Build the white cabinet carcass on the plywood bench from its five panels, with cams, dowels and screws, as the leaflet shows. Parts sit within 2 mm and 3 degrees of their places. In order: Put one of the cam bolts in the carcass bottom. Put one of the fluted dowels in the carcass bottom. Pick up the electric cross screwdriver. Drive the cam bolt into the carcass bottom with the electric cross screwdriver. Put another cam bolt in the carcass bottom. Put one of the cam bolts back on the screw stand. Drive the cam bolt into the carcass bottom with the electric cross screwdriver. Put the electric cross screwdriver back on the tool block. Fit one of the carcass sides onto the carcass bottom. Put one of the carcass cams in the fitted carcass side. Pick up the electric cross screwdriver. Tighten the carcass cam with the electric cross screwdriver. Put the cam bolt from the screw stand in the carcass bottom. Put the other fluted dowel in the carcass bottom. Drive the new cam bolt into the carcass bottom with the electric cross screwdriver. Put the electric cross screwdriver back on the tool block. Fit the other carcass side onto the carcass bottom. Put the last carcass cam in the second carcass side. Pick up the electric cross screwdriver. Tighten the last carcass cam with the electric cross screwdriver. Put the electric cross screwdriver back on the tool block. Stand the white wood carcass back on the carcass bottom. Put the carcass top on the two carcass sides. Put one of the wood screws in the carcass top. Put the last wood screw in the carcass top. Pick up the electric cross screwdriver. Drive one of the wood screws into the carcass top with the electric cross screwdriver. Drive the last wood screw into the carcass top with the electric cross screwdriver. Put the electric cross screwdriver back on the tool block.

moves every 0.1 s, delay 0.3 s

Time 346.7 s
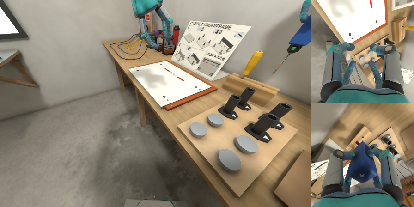C541 R621506348500600500418500443035t500477622i524500622m500525622r476500622e622454275 L506519344542591505555471578050t500532623i532500623m500468623r468500623e430449296 E502542

R500478472
R499485462
R498491457
R498493459e522491464
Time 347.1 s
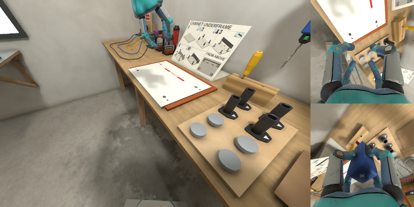C541 R621497344500600500418500443035t500477622i524500622m500525622r476500622e624450272 L505519344542591505555471578050t500532623i532500623m500468623r468500623e430449296 E502542

R498495469e514492473
R498495479
R499497489
hold
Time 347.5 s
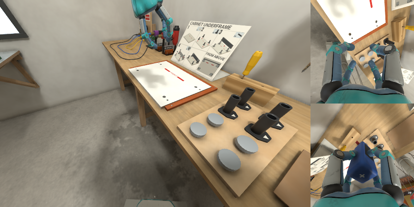C541 R621494327501600501418501443035t500477622i524500622m500525622r476500622e635446257 L505519344542591505555471578050t500532623i532500623m500468623r468500623e430449296 E502542

hold
hold
hold
hold
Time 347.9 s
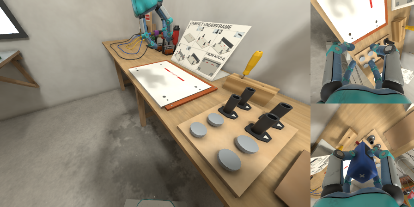C541 R620493323500600500418500443035t500477622i524500622m500525622r476500622e637445252 L506518344542591505555471578050t500532623i532500623m500468623r468500623e430449296 E502542

hold
R500498499
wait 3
B496500500
B484500500
R499497496 B470500500
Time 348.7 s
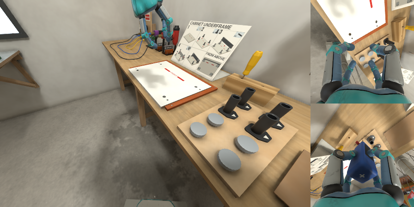C541 R620494323500600500418500443035t500477622i524500622m500525622r476500622e637445252 L505518344542591505555471578050t500532623i532500623m500468623r468500623e430449296 E502542

B457500500
B449500500
B449500501
B453500501
